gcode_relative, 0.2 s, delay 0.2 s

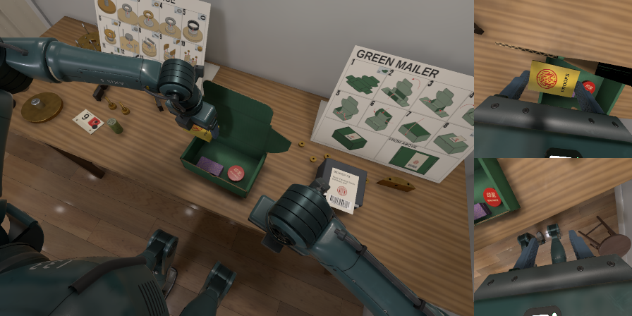R 332 -202 164, 5 -1 -100, -10 -99 0, 61. L 498 87 130, 17 1 -99, 0 -100 -1, 88. Base. Camera 235 -149 648, 39 17 -90, 46 -89 3

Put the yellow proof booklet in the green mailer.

T2 G91 G1 X2.1 Y-14.0 Z-2.2 A0.0 B0.0 C0.0 S82.9
